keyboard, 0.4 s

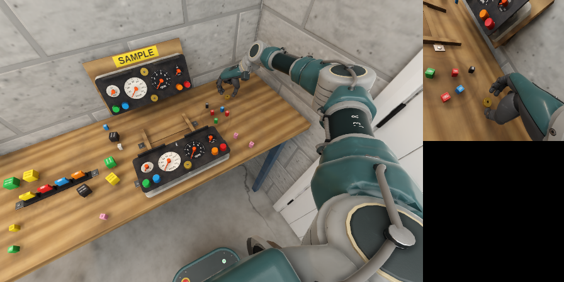R 70 550 638, 0 100 0, -90 0 43, 36, tips 15 21 124, 24 72 125, 6 73 125, -10 40 66, -21 39 59. Base. Camera 587, 0 82 57, 100 0 0

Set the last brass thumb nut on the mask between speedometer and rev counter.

> f3
